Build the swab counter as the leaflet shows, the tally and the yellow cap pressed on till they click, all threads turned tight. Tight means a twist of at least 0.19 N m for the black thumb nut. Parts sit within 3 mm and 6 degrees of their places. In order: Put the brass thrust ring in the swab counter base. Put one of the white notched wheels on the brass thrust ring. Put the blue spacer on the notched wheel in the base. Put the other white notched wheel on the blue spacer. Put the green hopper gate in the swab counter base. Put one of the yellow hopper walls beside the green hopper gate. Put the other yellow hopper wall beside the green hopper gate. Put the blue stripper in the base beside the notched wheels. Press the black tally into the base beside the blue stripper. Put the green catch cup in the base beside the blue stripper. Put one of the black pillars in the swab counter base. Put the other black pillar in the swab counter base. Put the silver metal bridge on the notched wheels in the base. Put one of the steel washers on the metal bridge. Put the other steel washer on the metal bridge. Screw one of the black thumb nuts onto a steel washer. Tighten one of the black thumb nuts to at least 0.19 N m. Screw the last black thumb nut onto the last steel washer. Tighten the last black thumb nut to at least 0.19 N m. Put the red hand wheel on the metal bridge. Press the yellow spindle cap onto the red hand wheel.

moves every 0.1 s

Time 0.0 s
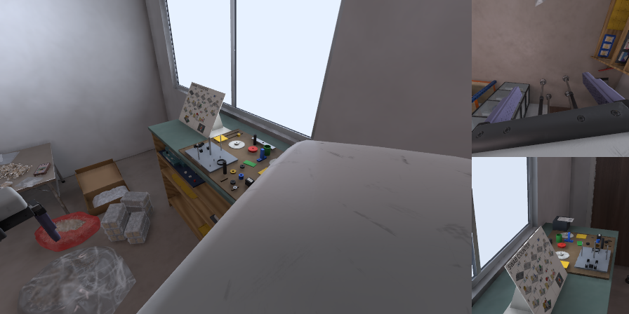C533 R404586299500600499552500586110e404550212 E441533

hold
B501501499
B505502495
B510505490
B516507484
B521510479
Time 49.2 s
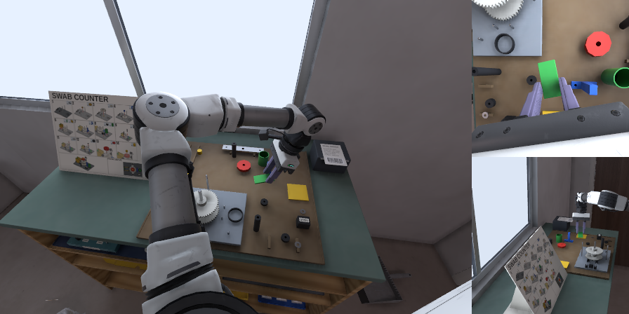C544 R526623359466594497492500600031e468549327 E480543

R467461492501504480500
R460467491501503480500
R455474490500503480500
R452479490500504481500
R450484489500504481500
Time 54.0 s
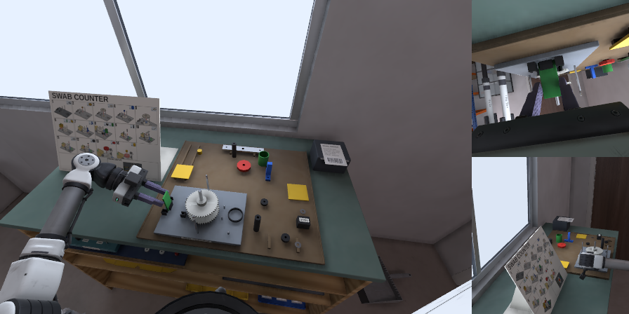C544 R447629341587548487514501599031e412607260 E480543

hold
hold
hold
hold
hold
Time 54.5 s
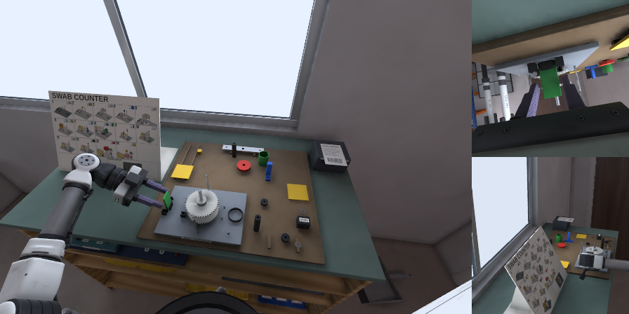C544 R447629341587548487514501599042e412607260 E480543

hold
R500493500
R500486500500500501540
R500479501501500505540
R500476502502500510540
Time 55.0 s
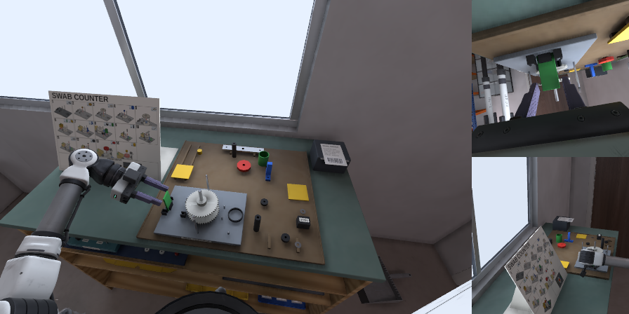C544 R447625342585550487514501599044e411604260 E480543

R501479505502500515540
R502486509502500518500
R503493512503500519500
R504496514503500520500e496470508
R505499515503500520500
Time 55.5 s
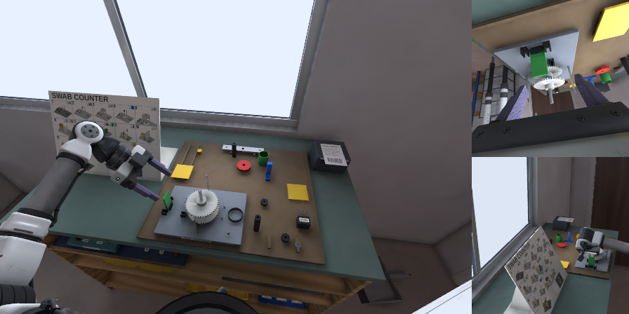C544 R448618346566575490514501599084e408590263 E480543

R505500516503500520500
R505502516503500520500
R504502516503500520500
R504503516503500520500
R504504516503500520500
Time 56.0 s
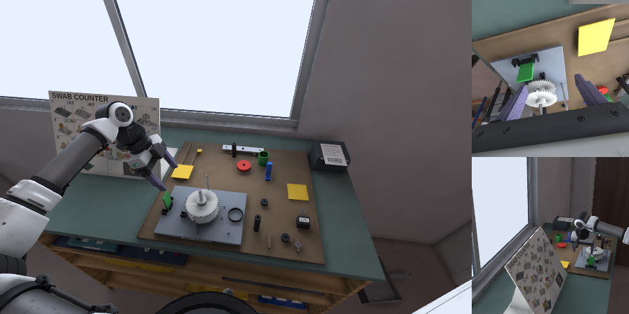C544 R450619354535593494514501599084e409577271 E480543

R504504516503500520500
R504504516503500520500
R503504516503500520500
R504504516503500520500
R504504515503500520500
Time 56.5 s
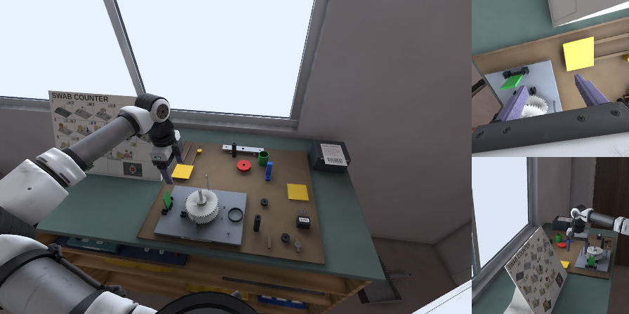C544 R452621363501600499514501599084e413566282 E480543

R504504515503500520500
R503504515503500520500
R503504515503500520500
R503505515503500520500
R504505515503500520500
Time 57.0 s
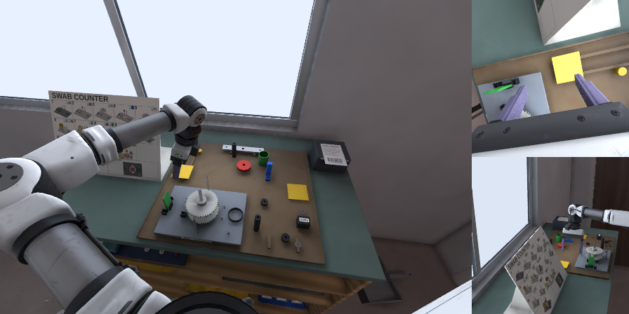C544 R454624370466594504514501599084e422557295 E480543

R504505515503500520500
R504505514503500520500
R503506514503500520500
R503506513503500519500
R503507511503500518500
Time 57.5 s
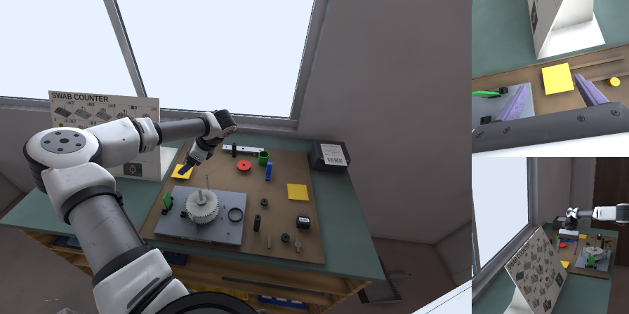C544 R456626377435576509514500599084e435555309 E480543

R502506509502500516500
R502506506502501512500
R500505503501501508500
R500503500501500504500e507498505
hold
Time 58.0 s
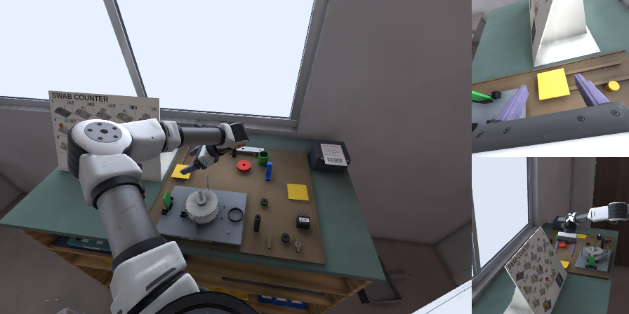C544 R456629380422562511514500599084e443556316 E480543

R501500500500500500500
hold
R500501500
R500507499
R500514499
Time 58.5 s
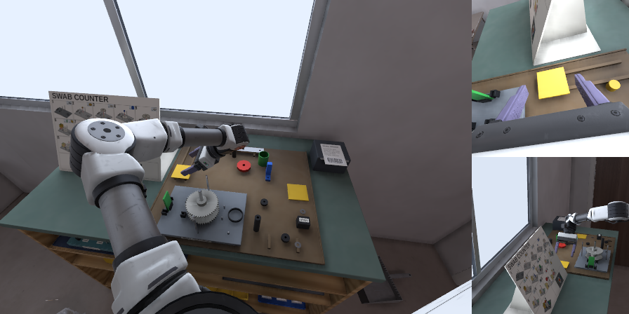C544 R456631380422562511514500599084e443556317 E480543

R500521499
R500523500
R500519500
R501511500
R501505500
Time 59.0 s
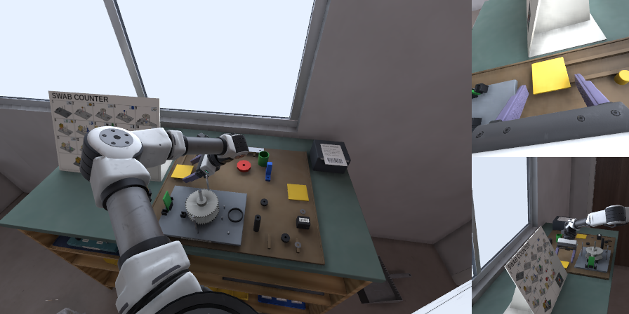C544 R456640380422562511514500599084e444561318 E480543

hold
hold
R500500500499500500460
R500500500499500500460
R500500500500500500460
hold
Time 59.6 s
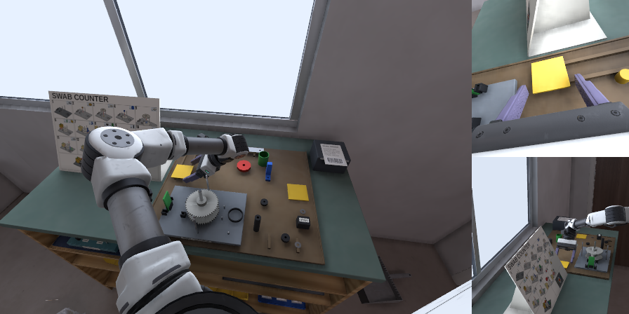C544 R456640380422562510514501599084e444562319 E480543

R499500500500500500460
R499500500500500500490
R500500500500500500490
R500500500500500500490
hold
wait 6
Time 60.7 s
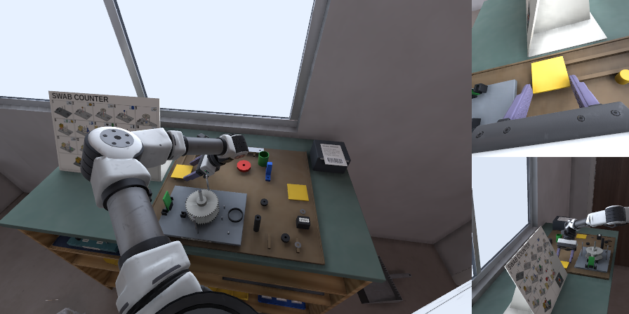C544 R456640380422562511514501599067e444562319 E480543

R500493500
R500486499
R500480498500496496500
R501479496499491492500
R501482494499487489500e496485493
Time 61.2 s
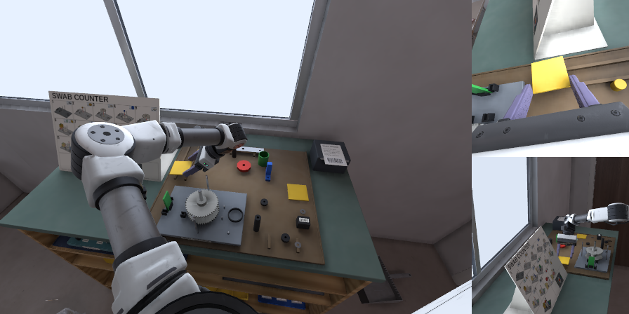C544 R456632379426567504506501600067e443558317 E480543

R501486492500486488500e496485493
R501489491501485487500
R501490490501485487500
R500492488501485487500
R501492488502485487500
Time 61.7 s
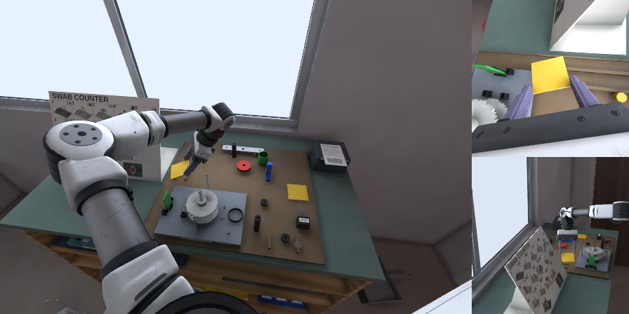C544 R457627373444582488480501598067e438554312 E480543

R501492487503485487500
R501493488504485487500
R500494487505485488500
R500494487505485488500
R500494487505485488500
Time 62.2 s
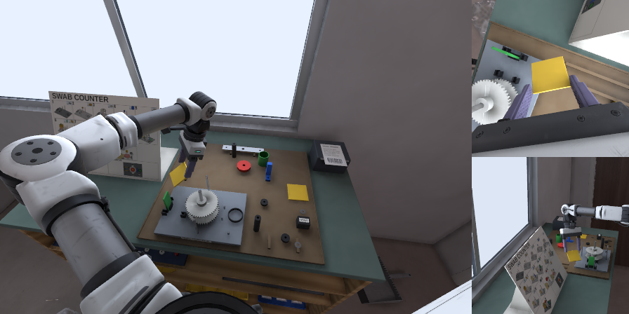C544 R457623367468593484455500589067e429555303 E480543

R501494488506485488500
R500494488507485489500
R500495488508485489500
R500495488508485490500
R500495489508485490500
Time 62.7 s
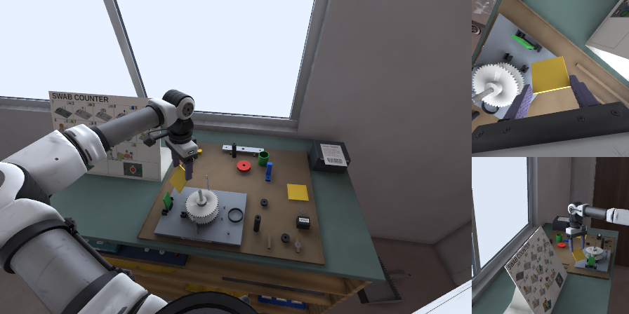C544 R458621361488599490435500576067e419556290 E480543

R500495489509485490500
R499495489510485491500
R498496488510485492500
R498496489510485492500
R499496489511485492500
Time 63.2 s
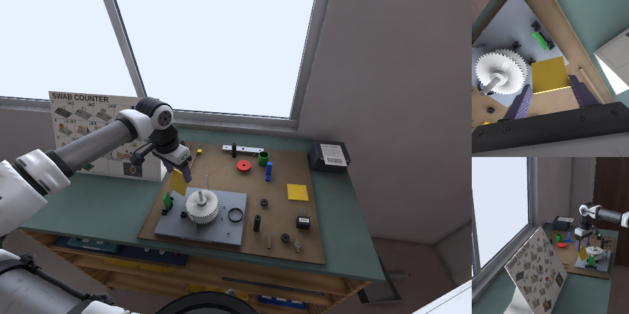C544 R457618355506600508415500553067e411560273 E480543

R498496489511485493500
R498496489511485494500
R497497489512485495500
R497498489512485495500
R496499489512485496500
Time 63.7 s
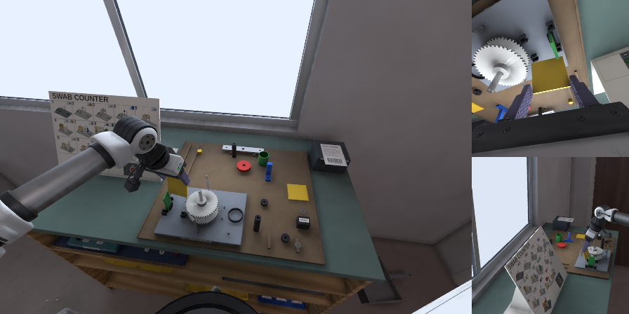C544 R456617350510595531404501528067e406564254 E480543

R496502491512486497500
R497505493511488498500
R499509496507493499500
R500511499
R500508500
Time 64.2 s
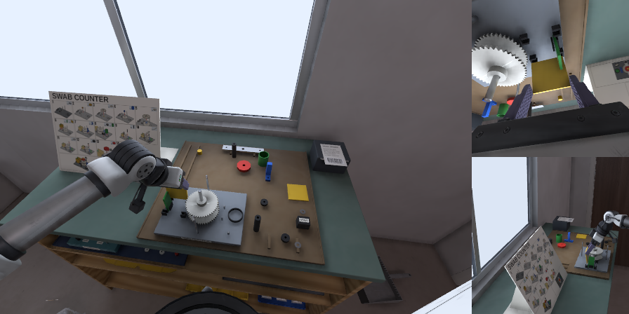C544 R455620347507589544401500515067e405569244 E480543

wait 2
R500500500
hold
R500502501500499500500
R500503501
R500504501
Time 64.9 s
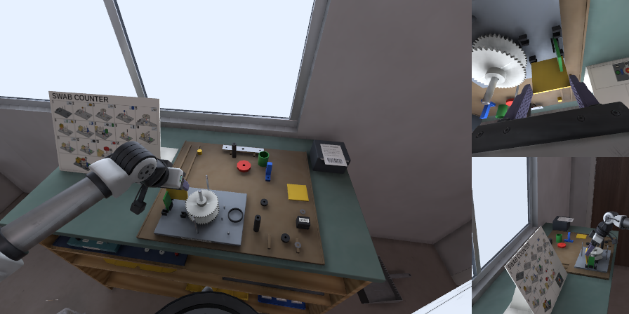C544 R455621347506590544401500514067e405569244 E480543

R500504500
R500503501
R500501502
R500501503
R501501503
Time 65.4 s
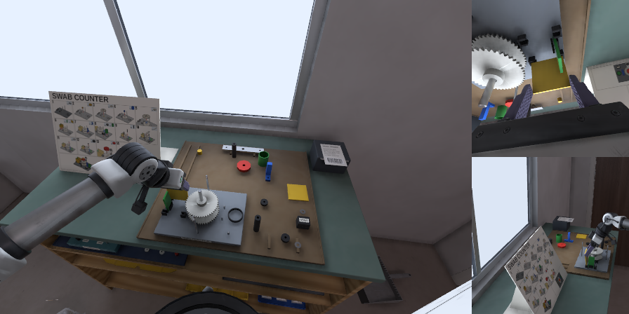C544 R455622348506590544401500514067e405570245 E480543

R501501501501500499500
R500501499503500499500
R499502496506500499500
R499503494509500499500
R499502495
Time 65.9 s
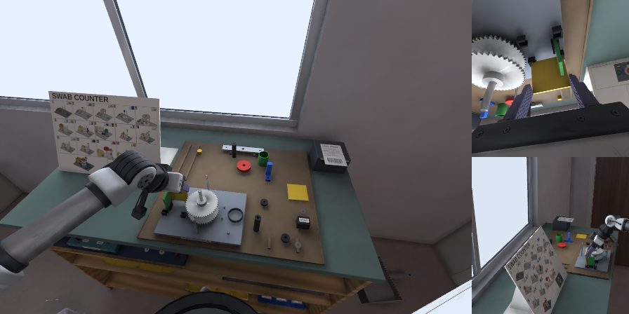C544 R455623347508586550401500514067e405573239 E480543

hold
hold
R500503498504500499500
R499505496508500499500
R499506495509500499500
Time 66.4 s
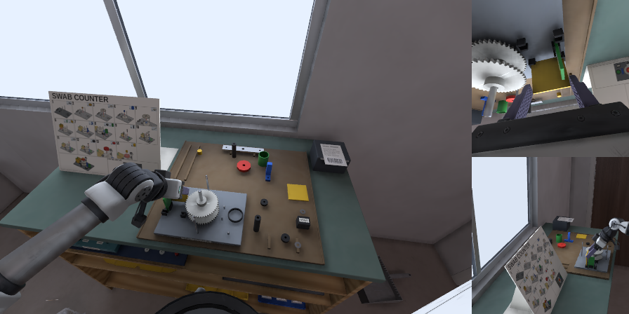C544 R455625346509582557401501514067e406578234 E480543

R500505496508500499500
hold
hold
hold
R500500500501500500511
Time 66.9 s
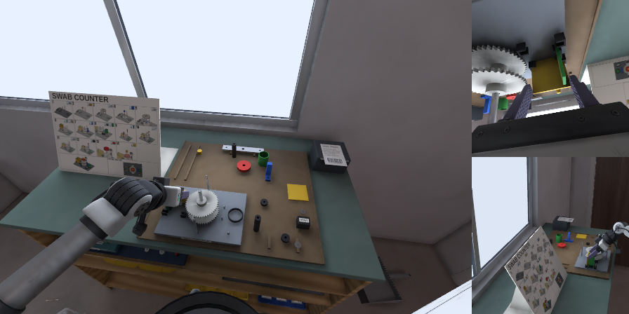C544 R455626345509578562401501514067e407582229 E480543

hold
R500501500500500500500
hold
hold
hold
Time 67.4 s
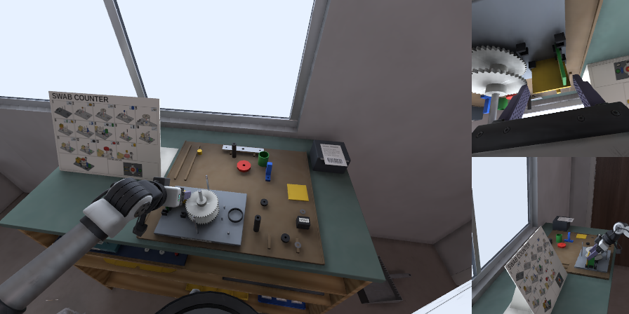C544 R455626345509577563401500514078e407583228 E480543

hold
hold
hold
hold
hold
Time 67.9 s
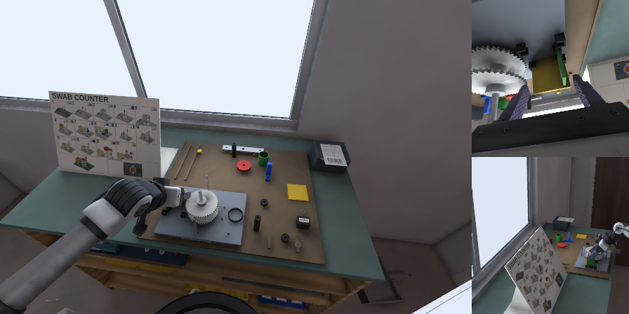C544 R455626345509577563401500514078e407583228 E480543

hold
hold
hold
hold
hold
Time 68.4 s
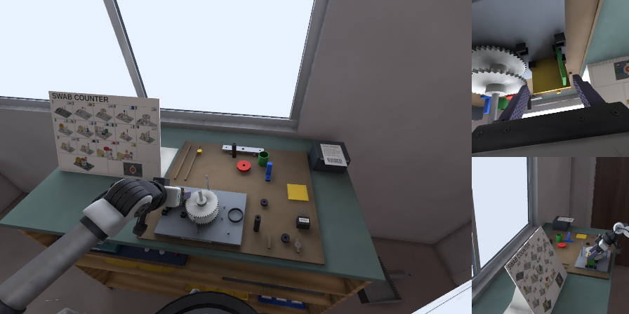C544 R455626345509577563401500514078e407583228 E480543

hold
hold
hold
hold
hold
